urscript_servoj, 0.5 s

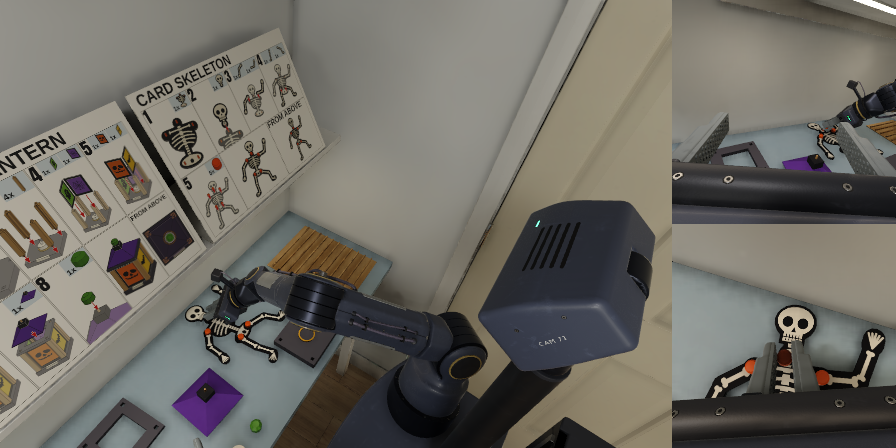R joints -43 77 -55 88 116 36 77, 644 -20 46, 59 34 -73, 51 -86 0, 15. L joints 62 11 -1 142 91 77 12, 361 307 246, 92 -39 -7, -38 -92 6, 110. Torso joints 509. Base. Camera 68 346 1053, 36 -61 -70, -81 -58 10
servoj([-0.7538, 1.3473, -0.9578, 1.5334, 2.0221, 0.6293, 1.3373]) # right
rq_move(221) # right
servoj([1.0747, 0.1973, -0.0247, 2.4778, 1.5869, 1.3439, 0.2097]) # left
rq_move(0) # left
set_torso([0.509])
set_base([0.000, 0.000, 0.0000])

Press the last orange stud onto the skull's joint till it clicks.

servoj([-0.7106, 1.4066, -0.9394, 1.4707, 2.0653, 0.6215, 1.3140]) # right
rq_move(254) # right
servoj([1.0755, 0.2016, -0.0251, 2.4775, 1.5867, 1.3451, 0.2057]) # left
set_torso([0.510])
